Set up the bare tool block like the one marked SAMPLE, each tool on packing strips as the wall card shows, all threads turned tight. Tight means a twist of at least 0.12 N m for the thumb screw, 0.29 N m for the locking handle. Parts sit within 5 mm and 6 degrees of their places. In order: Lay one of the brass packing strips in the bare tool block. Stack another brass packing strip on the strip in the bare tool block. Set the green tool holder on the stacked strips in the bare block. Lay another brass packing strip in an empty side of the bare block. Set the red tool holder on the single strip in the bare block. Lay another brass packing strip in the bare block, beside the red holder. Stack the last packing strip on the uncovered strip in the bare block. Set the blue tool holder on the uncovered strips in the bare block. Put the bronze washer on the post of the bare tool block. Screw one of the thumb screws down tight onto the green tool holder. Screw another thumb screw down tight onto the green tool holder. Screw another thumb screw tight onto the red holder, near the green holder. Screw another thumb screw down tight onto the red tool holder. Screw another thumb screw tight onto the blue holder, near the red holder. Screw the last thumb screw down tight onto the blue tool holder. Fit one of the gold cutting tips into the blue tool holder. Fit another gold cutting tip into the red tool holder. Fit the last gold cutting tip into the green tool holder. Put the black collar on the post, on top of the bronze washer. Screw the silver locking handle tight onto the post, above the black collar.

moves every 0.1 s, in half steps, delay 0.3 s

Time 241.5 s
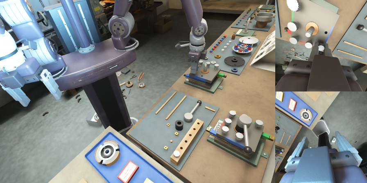C542 R415573335500600499401500488094e391484392 L558630422500600500439500421021e526512429

L499500501499608501500
L499500501499610501500
L499500501499610501500
L499500501499608501500
L499500501500602500500
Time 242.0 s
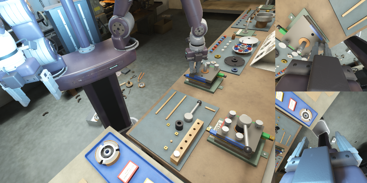C542 R415573336500600499401500488094e391484392 L558630422500600500402500519021e526512429

L499498499499566499500
L497498500
hold
L499498501500502500500
hold
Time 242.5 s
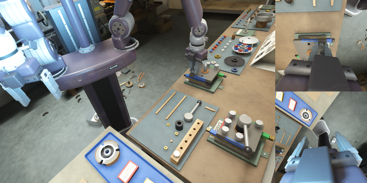C542 R415573336500600499401500488094e391484392 L558630422500600500444500583021e526512429

L499498501500502500510
L499498501500502500506
hold
L497498500500500500500
L497496500
L497478500
